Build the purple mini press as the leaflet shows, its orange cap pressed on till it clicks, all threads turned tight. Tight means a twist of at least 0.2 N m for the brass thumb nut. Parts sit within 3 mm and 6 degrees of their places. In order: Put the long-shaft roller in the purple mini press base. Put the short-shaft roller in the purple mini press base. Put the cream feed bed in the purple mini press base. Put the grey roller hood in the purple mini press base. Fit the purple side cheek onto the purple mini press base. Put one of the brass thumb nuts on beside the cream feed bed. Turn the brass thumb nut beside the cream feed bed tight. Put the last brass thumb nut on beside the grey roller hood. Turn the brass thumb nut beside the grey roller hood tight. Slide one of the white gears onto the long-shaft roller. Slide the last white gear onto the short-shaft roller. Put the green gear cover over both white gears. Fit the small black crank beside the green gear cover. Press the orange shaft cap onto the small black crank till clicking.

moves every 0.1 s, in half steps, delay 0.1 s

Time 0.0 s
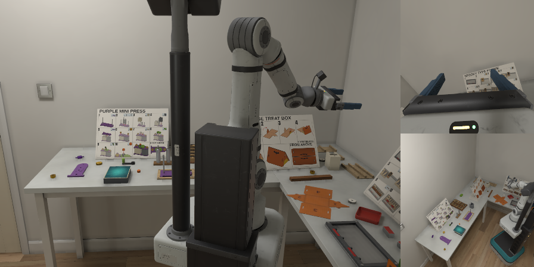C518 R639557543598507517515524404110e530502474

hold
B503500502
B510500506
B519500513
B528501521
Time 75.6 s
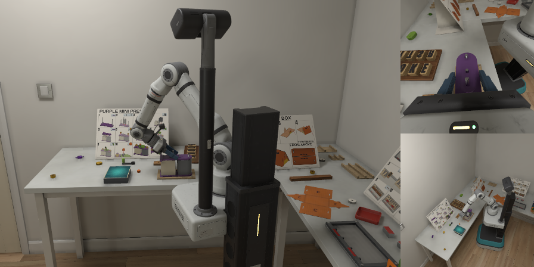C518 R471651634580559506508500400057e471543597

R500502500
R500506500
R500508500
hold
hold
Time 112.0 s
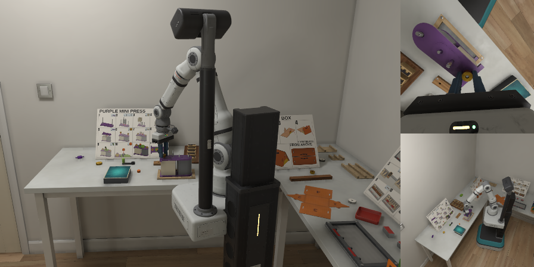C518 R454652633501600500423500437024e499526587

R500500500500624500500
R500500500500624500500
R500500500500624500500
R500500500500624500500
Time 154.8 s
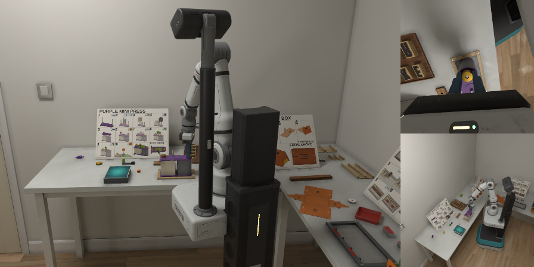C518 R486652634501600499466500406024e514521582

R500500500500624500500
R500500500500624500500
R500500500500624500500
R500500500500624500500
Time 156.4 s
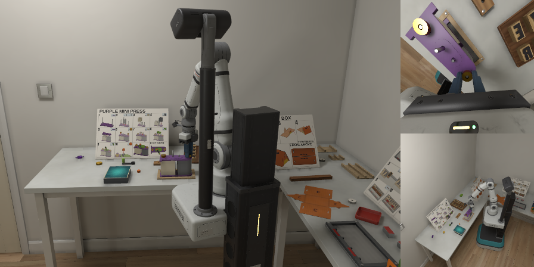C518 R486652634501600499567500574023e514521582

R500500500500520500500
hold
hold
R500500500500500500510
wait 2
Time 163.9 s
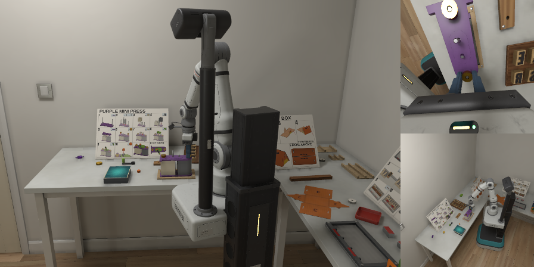C518 R486652634501600499503501600023e514521583

hold
hold
R500500500500502500500
R500500500500522500500
R500500500500540500500
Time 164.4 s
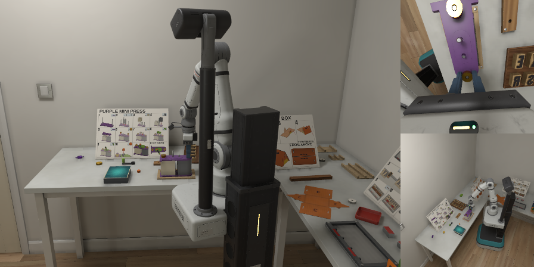C518 R486652634501600499507501600023e514521583

R500500500500534500500
hold
R500500500500506500500
hold
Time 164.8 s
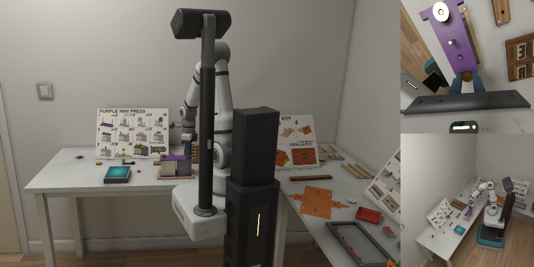C518 R486652634501600499521500598023e514521583

R500500500500504500514
hold
hold
R500500500500502500500
hold
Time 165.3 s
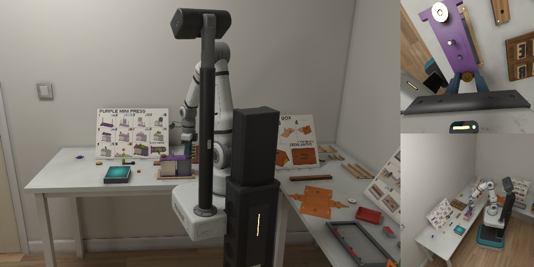C518 R486652634501600499522500598037e514521583

hold
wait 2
R501480499
R506460500500500500515
R530446499500502500500
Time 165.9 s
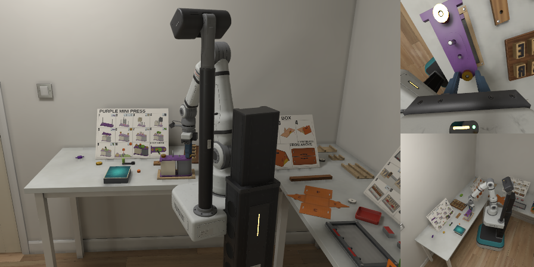C518 R486648634501600499522500597037e516520579

R557442499500504500500
R586438501501508501500
R607438503503512503500
R620444508501518504500
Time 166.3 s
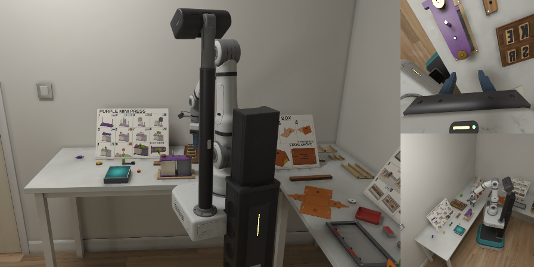C518 R502636634499600500528500596052e525518565

R624452515501522504500
R625456522503526506500
R625460528505528506500
R625464533507532507500
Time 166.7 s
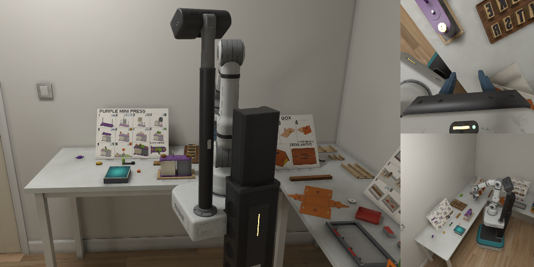C518 R528626638494600503544500590052e526518558

R625470536505536509500
R626474541507538510500
R628478542510538510500
R629480543512538510500
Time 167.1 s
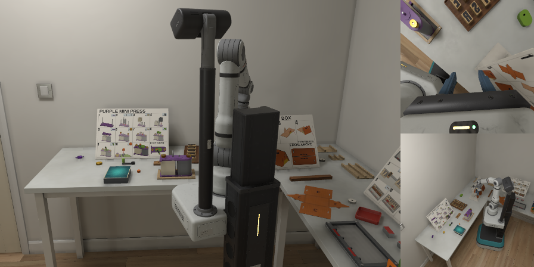C518 R553620646487599511566501575052e528518564

R630484545512538510500
R632488544514536509500
R632492544517534509500
R632494541520532509500
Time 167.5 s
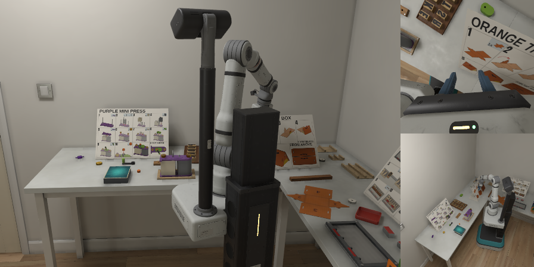C518 R583617655483595526585500553052e537520575

R633498536520530509500
R633502534520526509500
R635506532521522508500
R636510528521518508500
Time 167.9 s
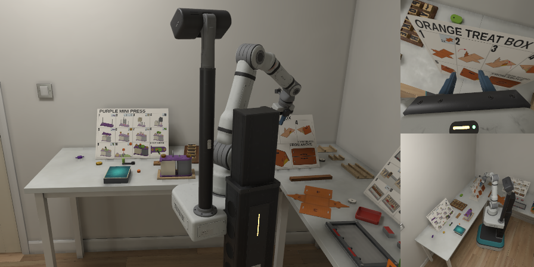C518 R610617662482589542592500538052e553524583

R635512524522514506500
R635516521522512506500
R635520518522510506500
R634526517522506506500
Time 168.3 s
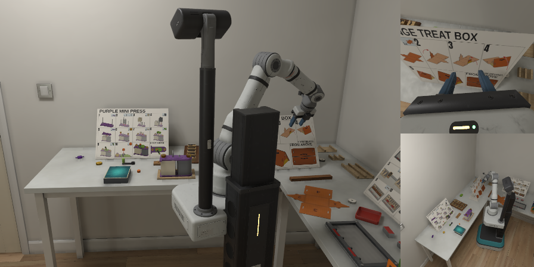C518 R634620666482582555595500531052e572534589

R631530517524504505500
R630534515524500505500
R627540515524498505500
R624552518522496506500
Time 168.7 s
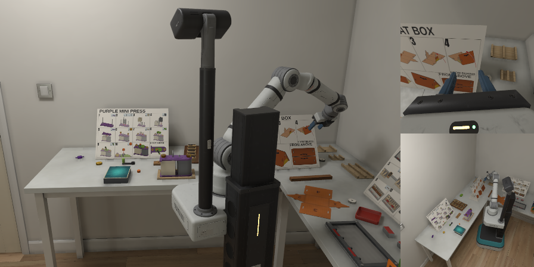C518 R661626669478571567595499531052e594552593

R614566522520496506500
R592586531515494505500
R564602539511494503500
R528610545504494502500
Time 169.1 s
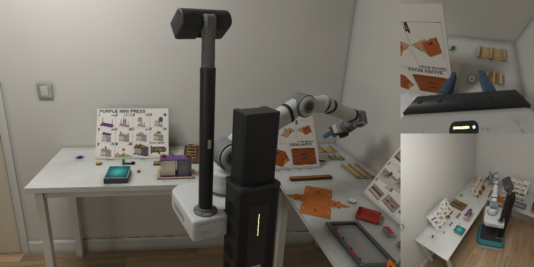C518 R681645675472562573593500536052e613583597

R500608544499494499500
R485592536496496498500
R482572525496498498500
R487548512496500498500
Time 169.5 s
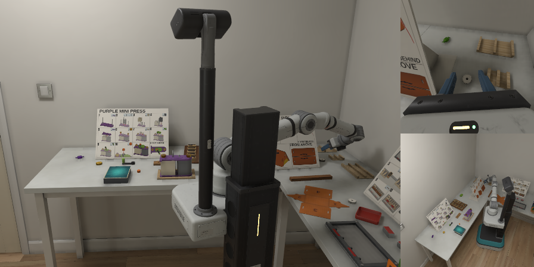C518 R679661681470564571592500539052e615597602

R491530505
R496516501
hold
hold
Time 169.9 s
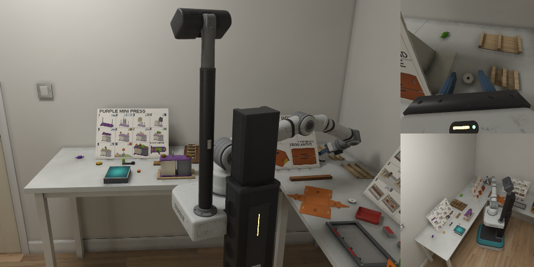C518 R678665682470565570592500538052e615598603

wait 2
R498512504
R498528510
R495540513
R495542510
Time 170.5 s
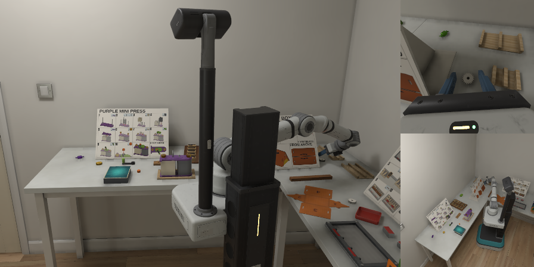C518 R677669683471565570592500538052e615602604

R497532506
R498520504
R500510503
hold
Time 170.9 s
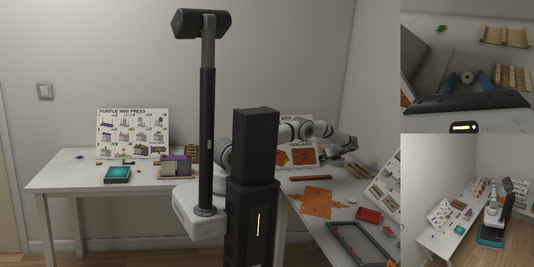C518 R677675684470565570592500539052e615605605

R500500500
R500498500500500500460
R500498500500500500460
R500500500500500500460
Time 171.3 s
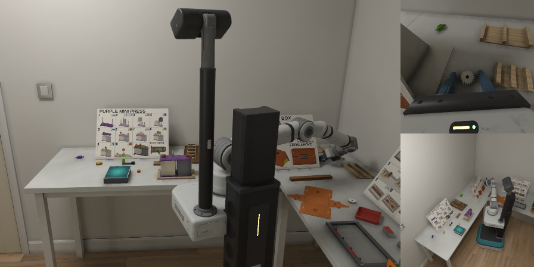C518 R677675684471565570592500539050e615606605

R500500500500500500460
R500498500500500500464
hold
hold
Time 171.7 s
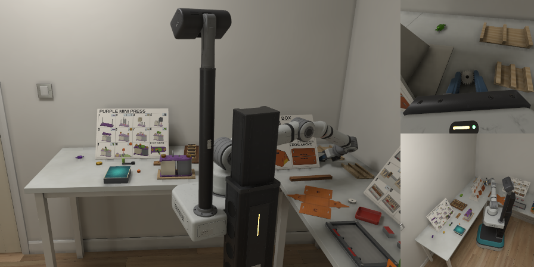C518 R677675684470565570592500539030e615605605

hold
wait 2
R502482496
R506462489
R512442472
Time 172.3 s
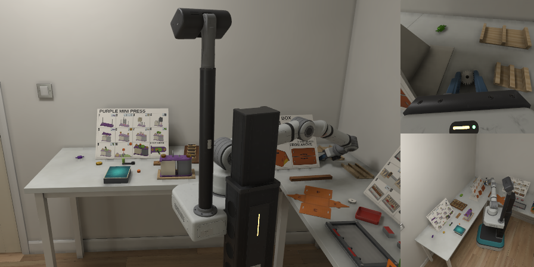C518 R677671683471565570592500538030e615603604

R516434452499498499500
R506424425499496499500
R489418409500494500500
R460420403501492501500
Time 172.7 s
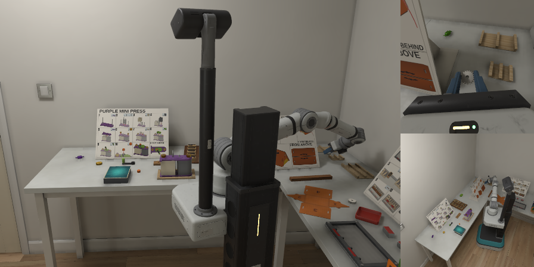C518 R678656670470565570592499540030e614587597

R438430405501488501500
R416440411501484501500
R402450416501478501500
R390462425499474501500
